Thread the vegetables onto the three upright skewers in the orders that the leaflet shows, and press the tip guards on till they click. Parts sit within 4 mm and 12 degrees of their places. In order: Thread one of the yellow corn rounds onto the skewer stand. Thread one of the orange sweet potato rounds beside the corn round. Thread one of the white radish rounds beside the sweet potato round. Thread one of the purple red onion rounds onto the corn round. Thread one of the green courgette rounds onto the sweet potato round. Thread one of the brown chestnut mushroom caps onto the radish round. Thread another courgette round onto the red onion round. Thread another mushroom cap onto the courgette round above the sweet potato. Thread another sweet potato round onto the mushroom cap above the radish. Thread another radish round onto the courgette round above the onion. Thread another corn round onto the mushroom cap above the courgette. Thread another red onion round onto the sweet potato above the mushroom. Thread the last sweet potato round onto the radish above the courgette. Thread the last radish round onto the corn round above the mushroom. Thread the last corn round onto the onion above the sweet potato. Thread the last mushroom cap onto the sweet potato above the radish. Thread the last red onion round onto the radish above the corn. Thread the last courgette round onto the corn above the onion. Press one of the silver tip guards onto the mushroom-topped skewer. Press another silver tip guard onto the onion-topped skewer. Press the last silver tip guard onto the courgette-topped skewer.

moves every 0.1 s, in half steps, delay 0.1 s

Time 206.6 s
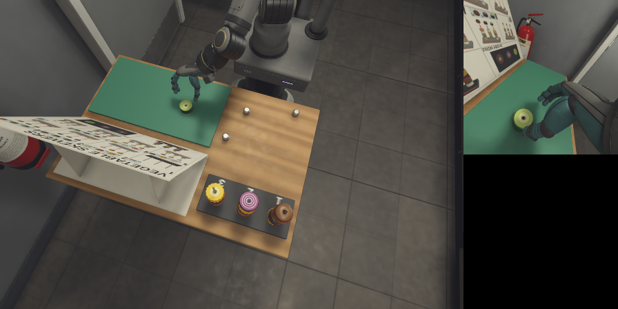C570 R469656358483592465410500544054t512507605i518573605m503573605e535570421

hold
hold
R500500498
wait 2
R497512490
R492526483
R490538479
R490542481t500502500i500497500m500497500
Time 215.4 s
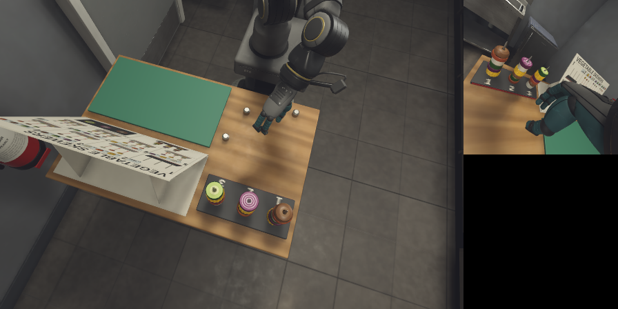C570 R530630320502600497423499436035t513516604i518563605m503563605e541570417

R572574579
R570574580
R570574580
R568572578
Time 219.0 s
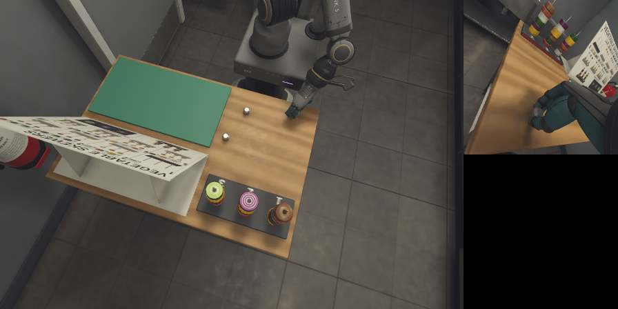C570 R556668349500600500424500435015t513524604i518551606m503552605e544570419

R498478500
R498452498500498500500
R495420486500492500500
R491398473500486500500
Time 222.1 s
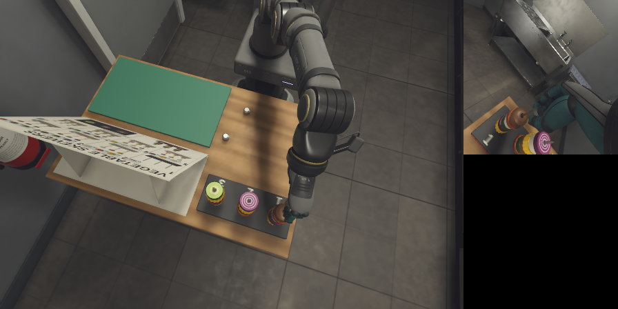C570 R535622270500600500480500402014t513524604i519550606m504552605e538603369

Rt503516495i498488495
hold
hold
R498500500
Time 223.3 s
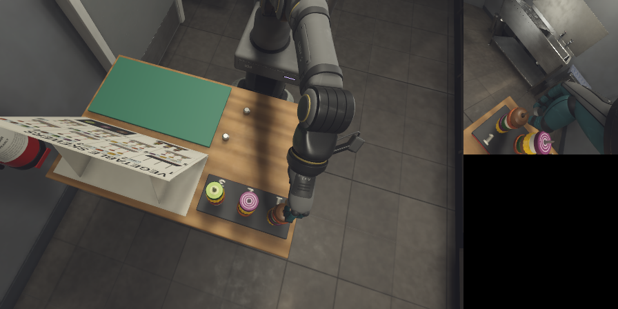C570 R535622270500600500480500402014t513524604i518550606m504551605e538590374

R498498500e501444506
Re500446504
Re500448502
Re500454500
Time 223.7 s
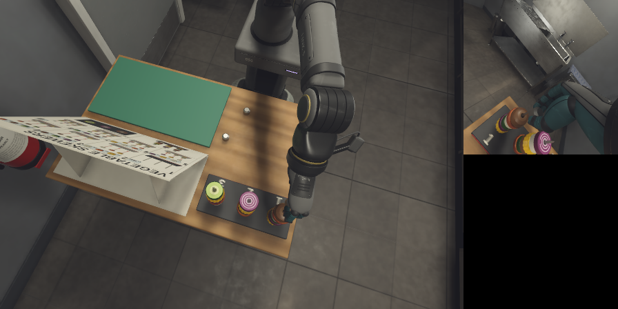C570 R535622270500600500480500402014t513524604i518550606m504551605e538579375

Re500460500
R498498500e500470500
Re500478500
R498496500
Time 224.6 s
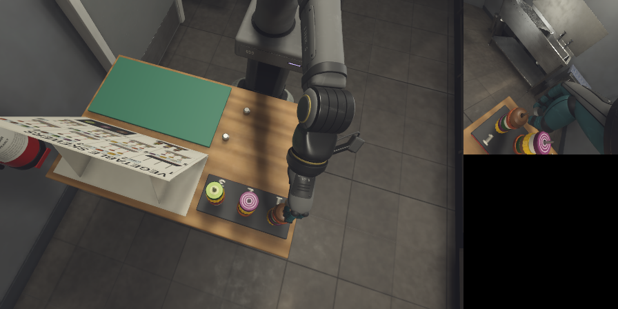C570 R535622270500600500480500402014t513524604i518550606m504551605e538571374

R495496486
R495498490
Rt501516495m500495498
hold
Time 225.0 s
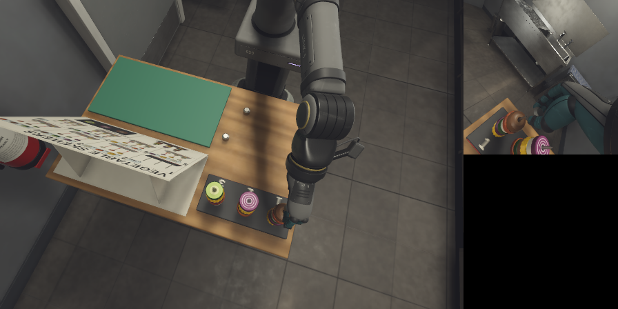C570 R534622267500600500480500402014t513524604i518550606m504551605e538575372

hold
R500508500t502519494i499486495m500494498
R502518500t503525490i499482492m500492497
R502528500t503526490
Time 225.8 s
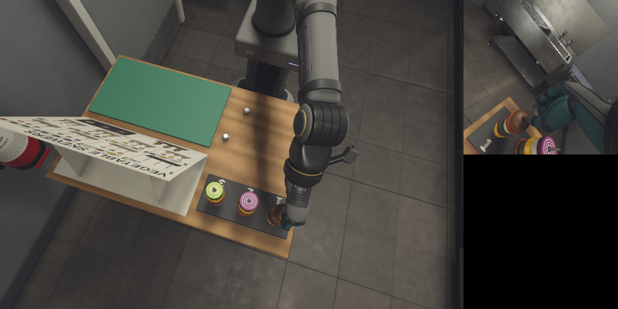C570 R534627267500600500480500402013t513524604i519549605m504551605e538576371

R498516500
R496516500
R496516500
R496516500
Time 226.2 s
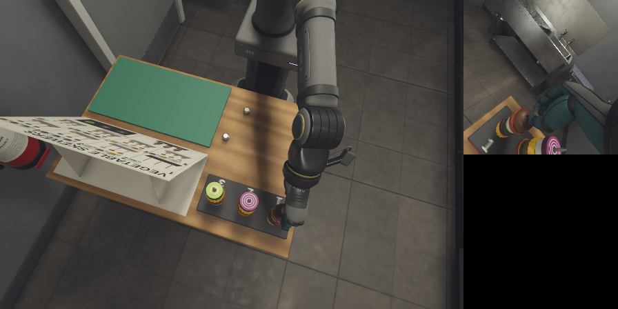C570 R535630267500600499480499402013t513524604i517549605m504551605e538576371

hold
hold
R496506500t502526490i499483493m500492497
R496500500t501523492i500485494m500493498
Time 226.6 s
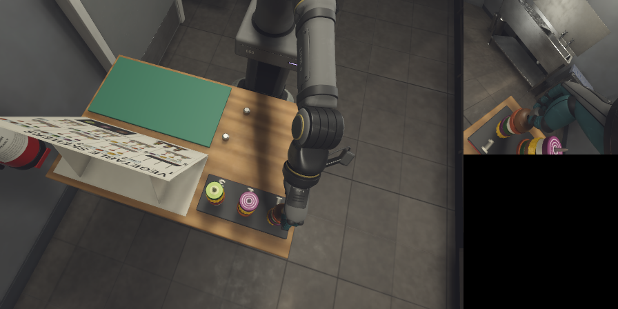C570 R535631267500600499480499402013t513524604i517549605m504551605e538576371

R496494500t501522492i501485494m500494498
R494490503t502521493i502486495
Rt501520493i499488495
Rt500519494m500494498
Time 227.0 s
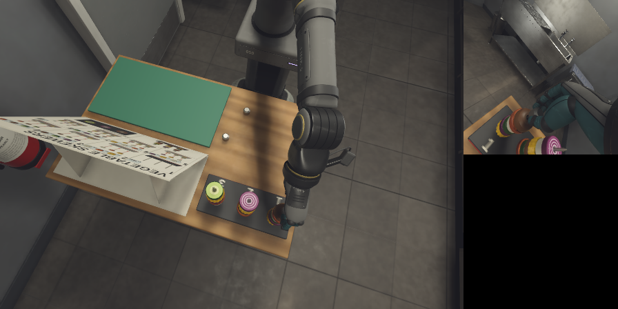C570 R535630267500600500480500402014t514524605i519549605m504551605e538576371

hold
Rt500518494i499489496
hold
Rt500514496i499492497m500496498
R496496500t500505499i499497499m500499499
Rt500499500i499500500m500501500
Rt500499500i500501500m500501500
R498494502t500499500i500502500m500502500
R498476502t500499500i500502500m500503500
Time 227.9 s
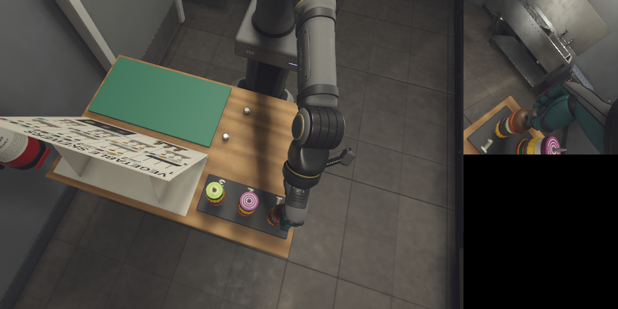C570 R534630267500600500480500402018t514521605i518551606m503552605e538576371

R499454506500502500500t499496499i500507499m500507500
R493438531500516500500t499490499i500513499m500511500
R486438562500530500500t499494500i500511500
R479456592502542500500t500497500i500506500
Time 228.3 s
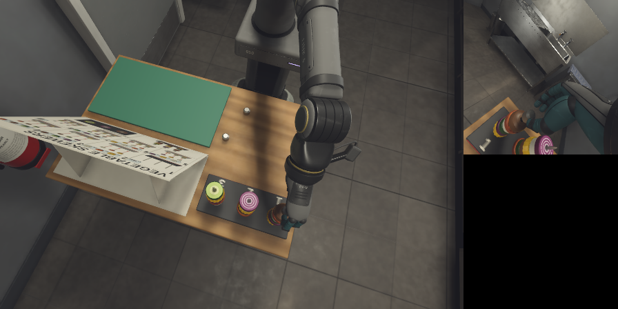C570 R534624268500600500477499403029t513517604i518558605m503559605e539573373

R475478611502544500500t500501500
R471498621502546500500
R472512623502546500500i499500500
R471528619502546500500
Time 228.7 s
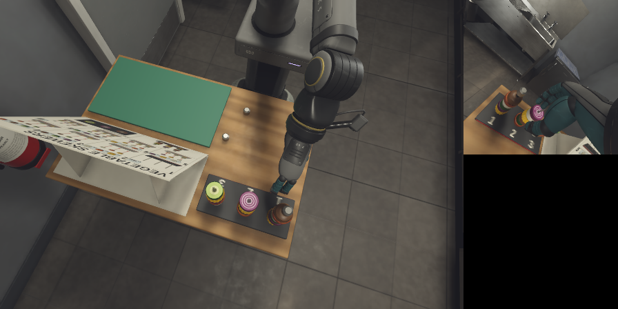C570 R530618286500600499453499412037t513514604i518564605m503564605e544558388

R473542615502546500500
R475556611502546500500
R476562609502546502500
R476568605502546502500
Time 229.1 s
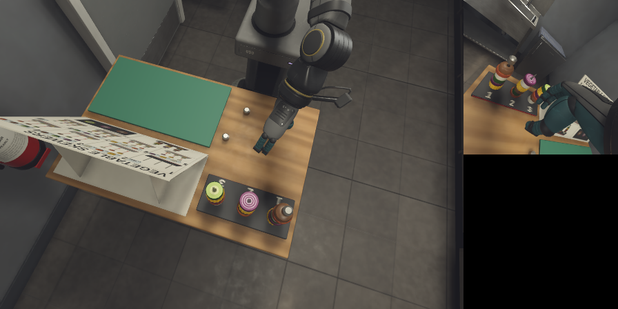C570 R526624307501600499430500429037t513515604i517564605m503564605e546550401

R476572601502546502500
R475576599502546500500
R475576599502546500500
R477576599502546500500
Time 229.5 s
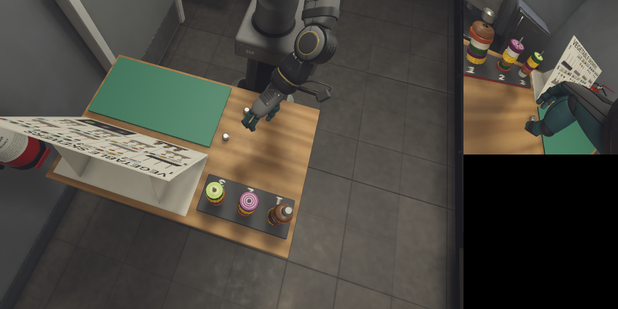C570 R522637325500600499413500451037t513515604i517564605m503564605e546548407

R477574597502546500500
R478568588502538500500
R481558576500530500500
R485542558500518500500
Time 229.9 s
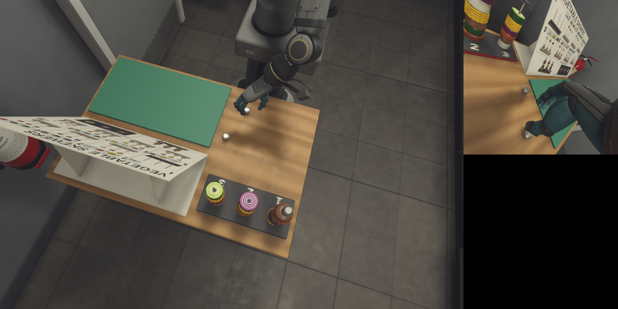C570 R518650343500600500403500477037t513515604i517564605m503564605e547548407

R492528539
R496516518
hold
hold
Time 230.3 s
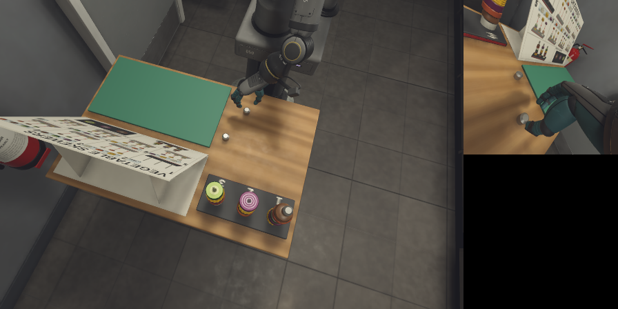C570 R517657351500600500401500485037t513515604i517564605m503564605e548548406

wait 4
R498500498
hold
hold
hold
R498514500
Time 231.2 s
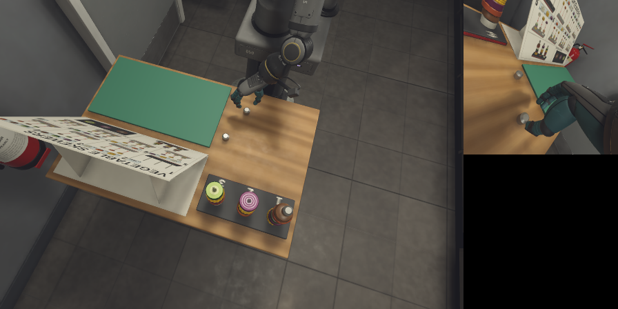C570 R516657351500600500401500485037t513515604i517564605m503564605e548549406

R498530500
R500542498
R500544498t500503500i500498500m500497500
R498540498t500505500i500495500m500495500
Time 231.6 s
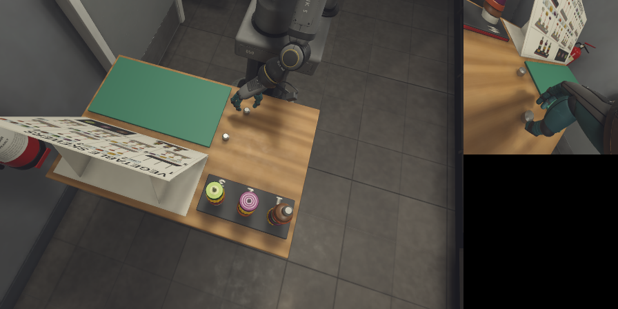C570 R516662351500600500401500485037t513515604i517564605m503564605e550550402

R498532500m500495500
R498520500t500504500i500495500m500495500
Rt500504500i500495500m500495500
Rt500504500m500495500
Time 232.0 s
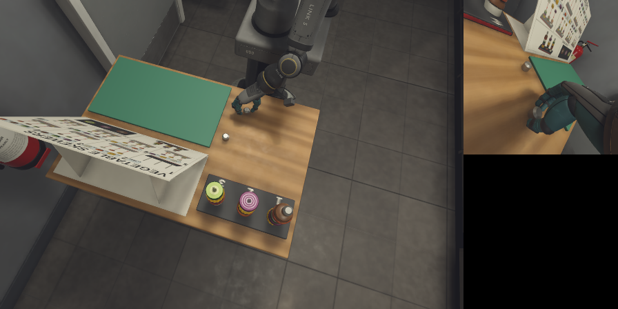C570 R516668351500600500401500485026t513520604i517558605m503558605e554554397

Rt500504500i500495500m500495500
Rt500504500i500495500m500494500
Rt500502500i500495500m500494500
Rt500503499i500498499m500499499
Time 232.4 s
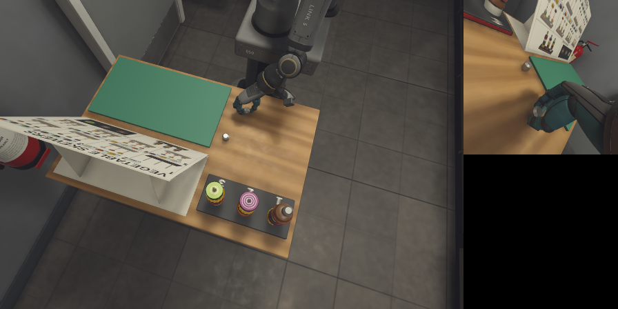C570 R516668351500600500401500485018t513523605i517553606m503552606e554554396

Rt500510497i500496498m501498498
Rt501517495i500492497m501497498
Rt501517495i500491497m500495498
Ri499490497m500494497
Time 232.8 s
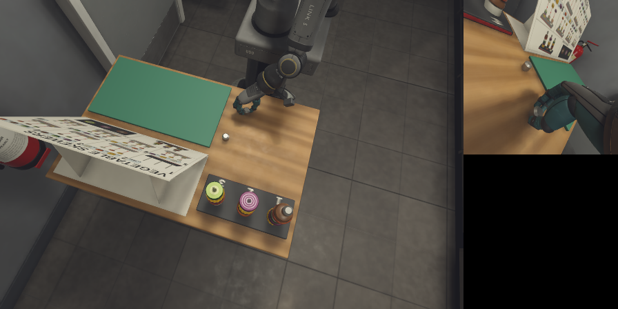C570 R516668351500600500401500485015t513525604i518553605m504552605e554554396

R498496500i499490497m500493497
R498478500
R500454496500498500500
R500426478500490500500
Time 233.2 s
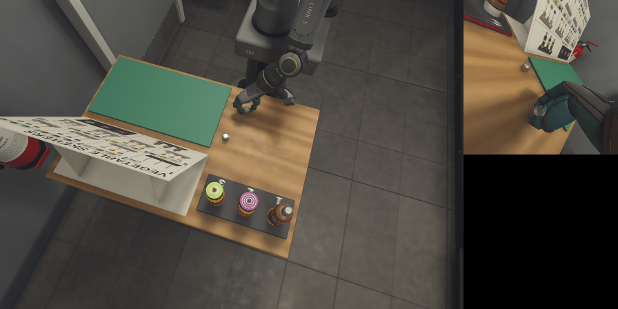C570 R516666351500600500401500485015t513525604i517552605m503552605e554553397

R500410456500478500500
R499408430500468500500
R501418409500462500500
R502430395500460500500
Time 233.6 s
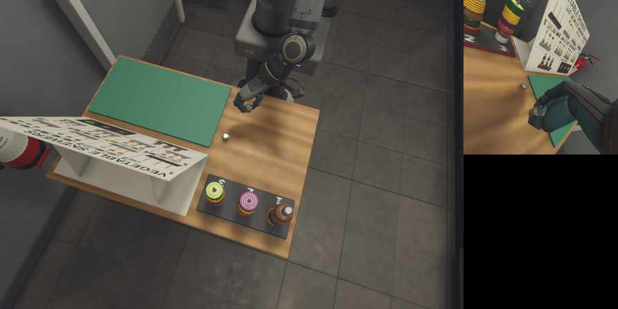C570 R516652344500600500404500474015t513525604i517552605m503552605e547548407

R501436387500458500500
R501440385500458500500
R501442383500458500500
R499444384500458500500
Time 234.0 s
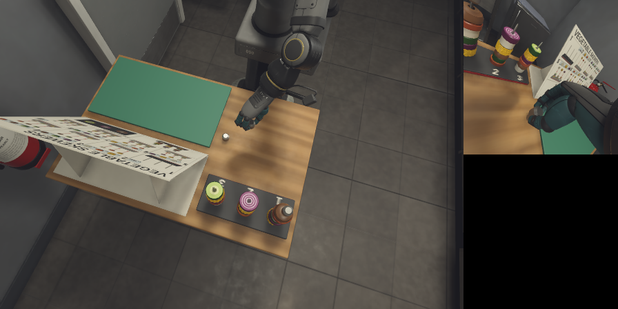C570 R517639322500600501415500448015t513525604i517552605m503552605e546549404

R497442384498458500500
R495440386498458500500
R493440386498458500500
R489446385498458500500
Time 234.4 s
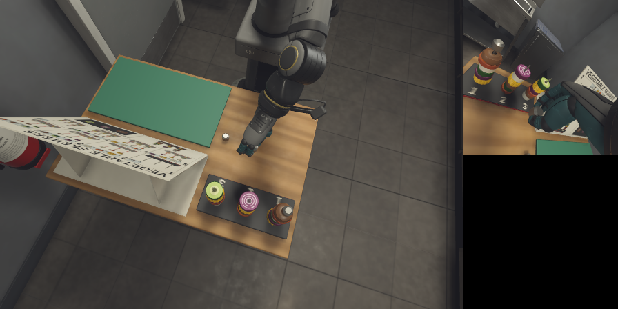C570 R517628301500600501431500427015t513525604i517552605m503552605e544553396

R487456383498460498500
R485474391498466498500
R487490405498474498500
R489502431
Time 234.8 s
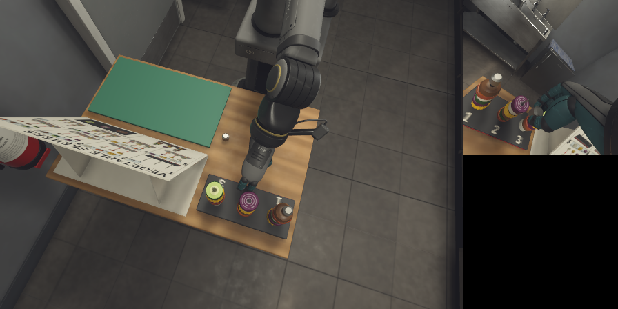C570 R515621283500600501448500415015t513525604i517552605m503552605e537561383

R494506456498494500500
R498504478
R499502492
hold
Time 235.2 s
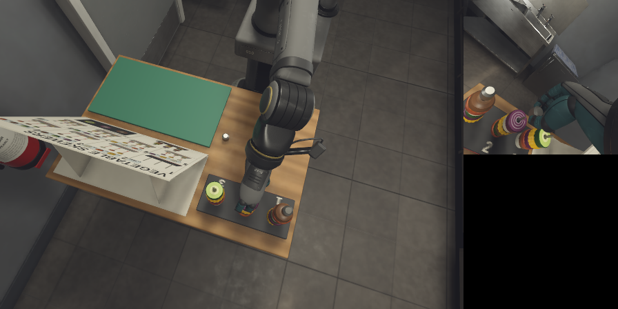C570 R513622273500600500454500411015t513525604i517552605m503552605e534570375

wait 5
R498498502
hold
hold
hold
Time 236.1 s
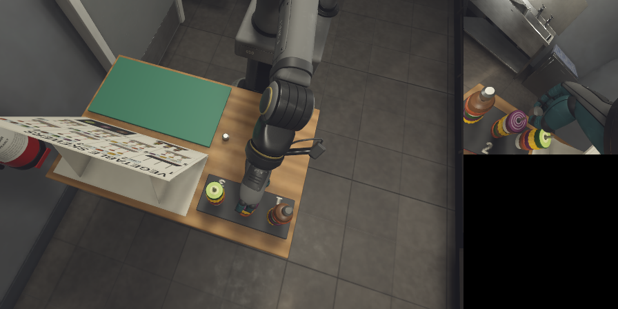C570 R513622273500600500454500411015t513525604i517552605m503552605e534570375

R502510502t501518494i500488496
R502520502t502524491i499484494m501491497
R502528502t502525489m501491496
R500528502t502526489i499484493m501490496
R500528502i500483493
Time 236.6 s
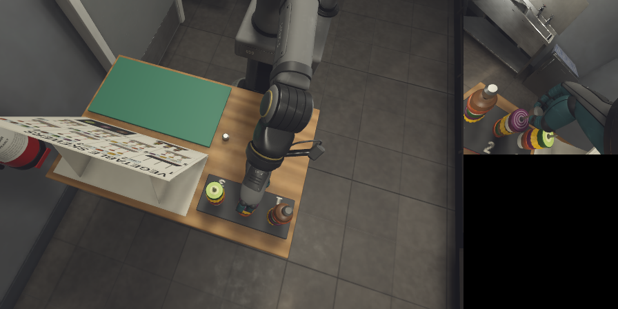C570 R514625273500600500454500411014t513525604i517552605m503552605e535570375

R500524500t502525490
R500520500
R498518500
R498516500
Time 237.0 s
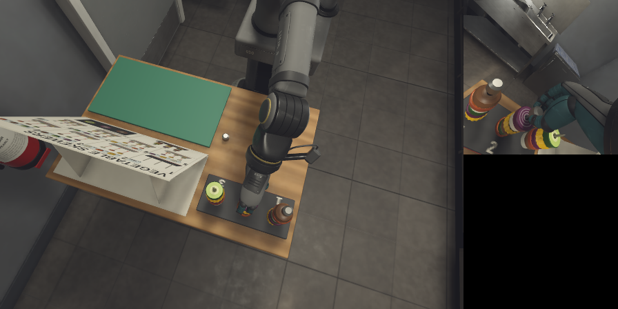C570 R514630273500600500454500411014t513525604i519551605m504552605e535571375

R498516500
R498516500
hold
hold
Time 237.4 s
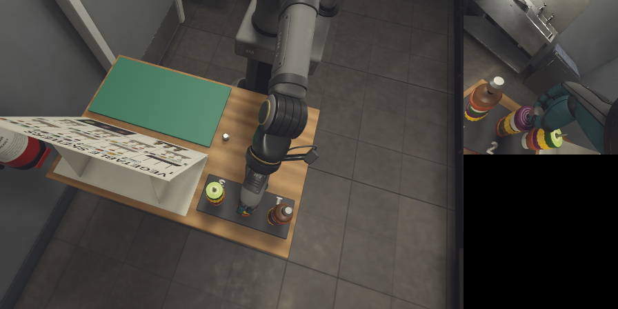C570 R514631273500600499454499411014t513525604i519551605m504552605e535571375

R498506500t503523491i498486495
R498500500t502521492i498488495m500491496
R498496500t502520493i499489496m500492497
R498492502t502519494
R498492502t502518494i500489496
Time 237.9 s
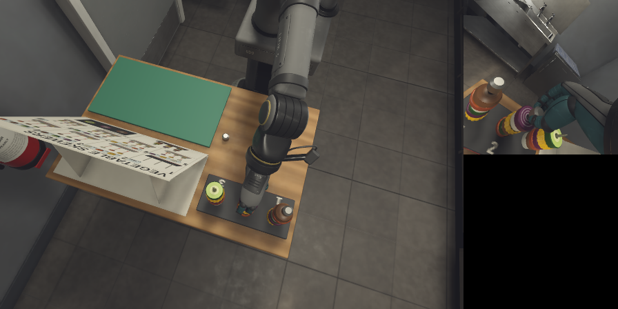C570 R514631273500600500454499411014t513525604i517551605m503552605e535571375

Ri499490496
Rt502517494
Rm501493497
hold
Rt502513497i499492498m500494498
Rt500504499i500497499m500498499
R498498502t500499500i500501500m499500500
Ri500501500m500501500
R498496502t500499500i500502500m500502500
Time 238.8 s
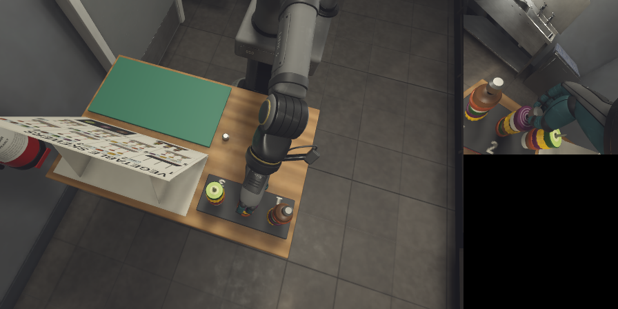C570 R514630273500600500454499411017t513523605i518553605m503553606e535571375

R498476500t500498500i500502500m500503500
R499454506502502500500t500495500i500506500m500507500
R491438531500514500500t500490499i500510499m500509499
R484436562500528500500t500493500i500508500
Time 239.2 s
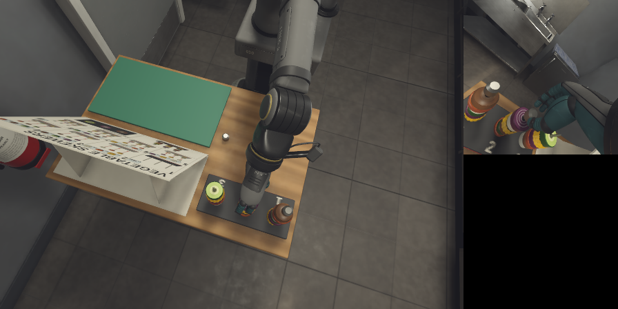C570 R514625274500600500453500412026t513520605i518557605m503558606e535570375

R473454595500538500500t500497500
R467476614502542500500
R464498624502542500500
R464512626502544500500
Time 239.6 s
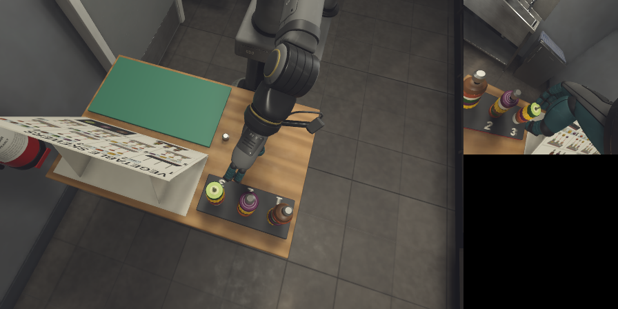C570 R509618290500600499434499425036t513515605i518564605m503564605e539559386

R467536618502544500500
R470562605502544500500
R475588591502542500500
R477604579502542500500
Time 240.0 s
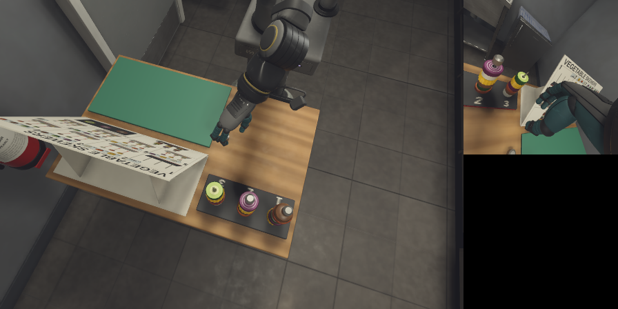C570 R504625311500600499417500445036t513515605i518564605m503564605e541551399

R482612566502542500500
R483614558502542500500
R486606548502536500500
R488590539500528500500
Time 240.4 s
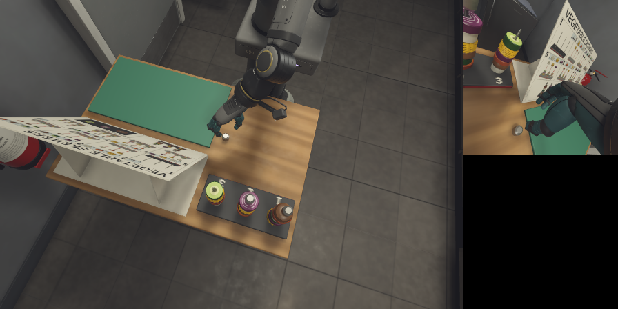C570 R501645323500600500405500468036t513515605i518564605m503564605e545553396

R491566529
R494542519500506500500
R497522508
R498508504
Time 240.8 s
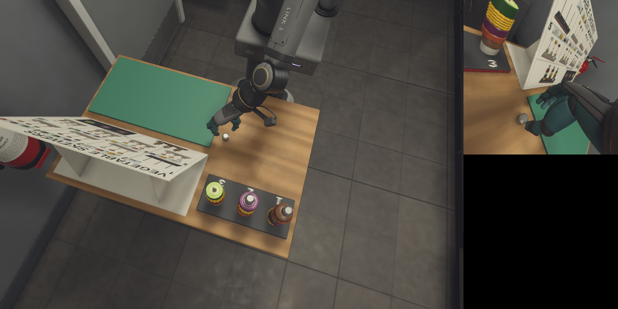C570 R500656328500600500403500477036t513515605i518564605m503564605e548557390

hold
hold
hold
R498514498
R498530498
